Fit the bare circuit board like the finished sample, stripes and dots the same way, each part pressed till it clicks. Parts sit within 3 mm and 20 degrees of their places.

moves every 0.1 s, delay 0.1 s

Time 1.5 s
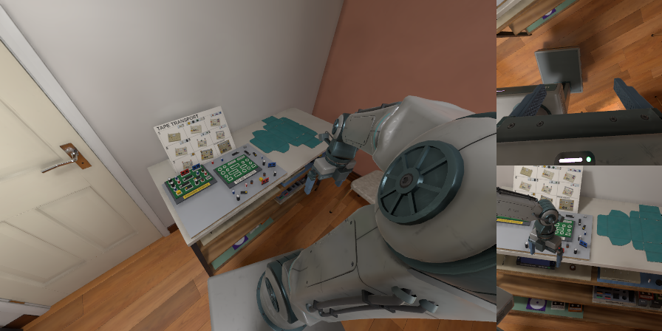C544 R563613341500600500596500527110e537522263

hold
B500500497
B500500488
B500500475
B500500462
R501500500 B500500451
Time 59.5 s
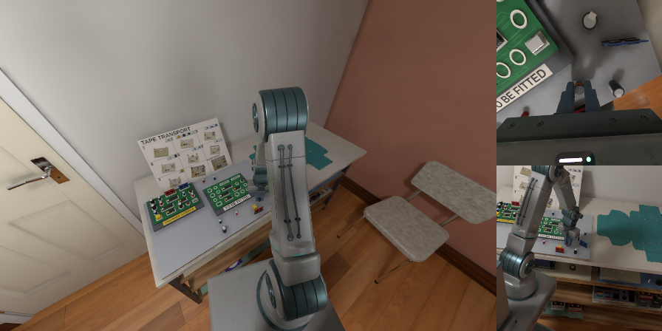C544 R512673371500600500600500509014e515539327

R454488527499468500500
R451498528500466500500
R465505520500476500500
R484506509500489500500
R496504502500497501500
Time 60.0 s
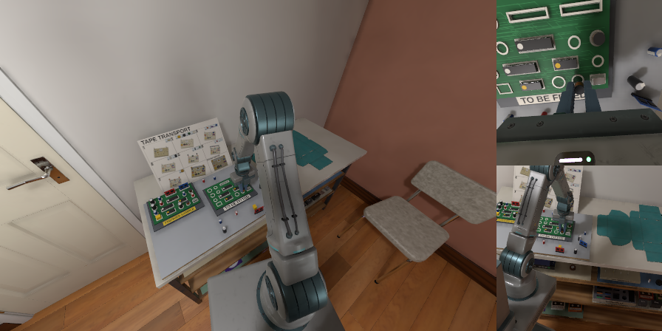C544 R492669382500600499584500554014e510542329

hold
R500500500
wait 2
R501501500501500500500
R501504501
R500508500
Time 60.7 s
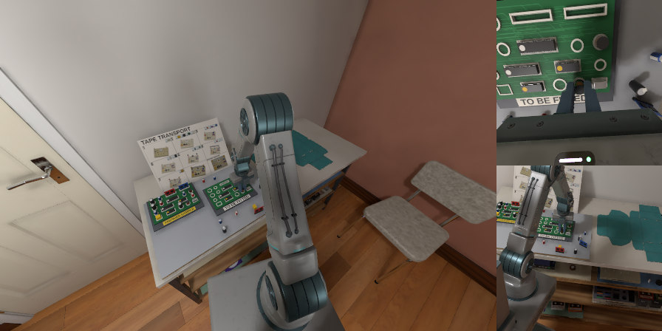C544 R491670383499600500584501555014e509543331

R500512500
R501513500
R501516500
R501517500
hold
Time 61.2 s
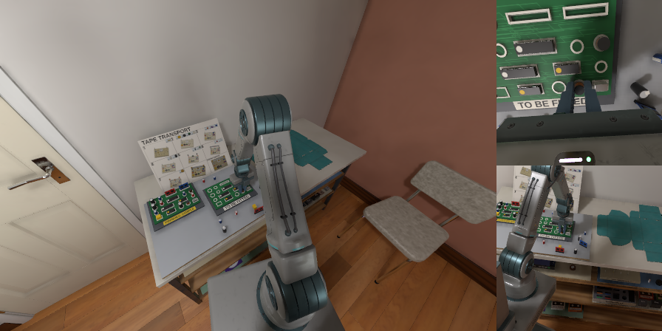C544 R491673383499600501584500555015e509544333

hold
R501507500
R501500500500500500500
R501498500
hold
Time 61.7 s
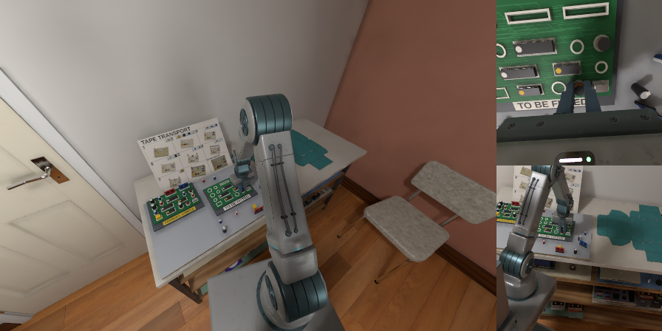C544 R491673383499600501584500555015e509543332

hold
R501498500500500500510
R501498500500500500507
hold
hold
R499498500
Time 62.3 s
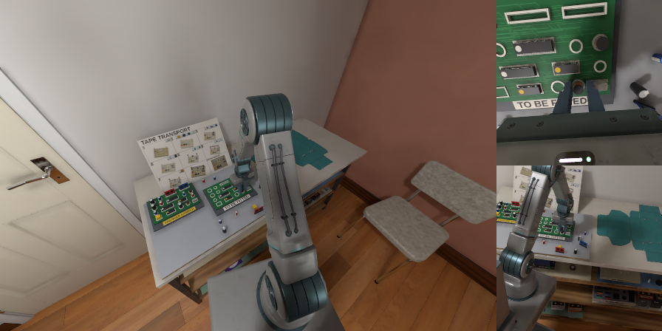C544 R492672383499600501584500555021e509543332

R499495500
R506492491
R517490475499502500500
R528491460499503500504
R534495451500504499500
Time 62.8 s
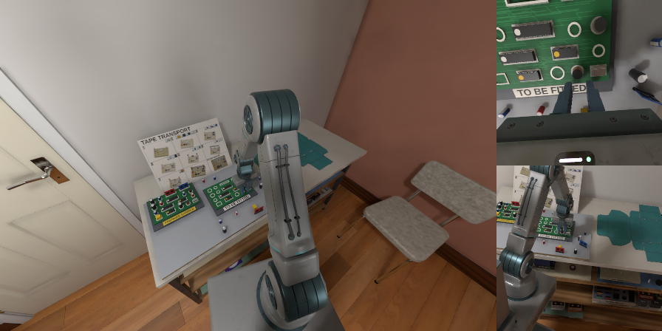C544 R498668374499600500585501553026e513537325

R530498457500503499500
R518499473499502500500
R508500489
hold
hold
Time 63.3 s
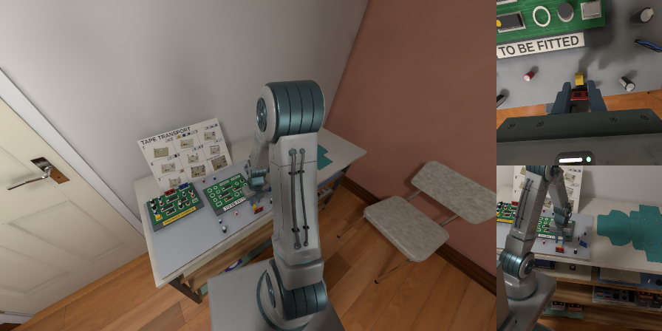C544 R507668361499600500587501550025e517533318

R500500500
hold
R500505500
R500514501500501500500
R500519501
R501518500
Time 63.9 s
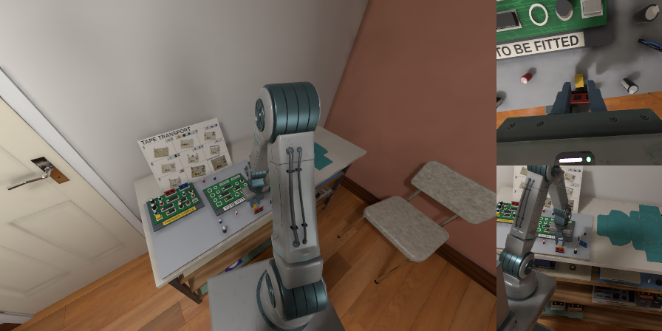C544 R507672361499600500587501549025e517534321

R501513499
R500508500
R500504501500500500474
hold
R500500500
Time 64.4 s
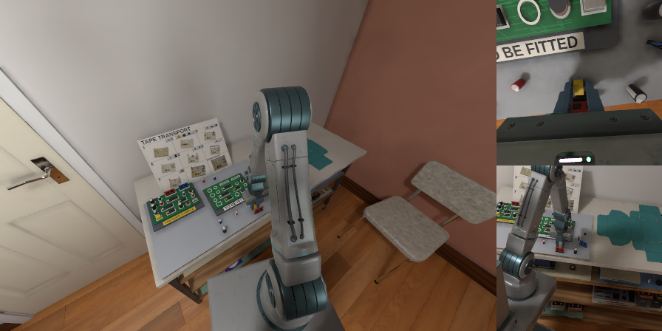C544 R507677361499600500587501549014e516538326

hold
R500497500
R500491500
R495483500500505500500
R487478500500513500500
R475480501500524500500
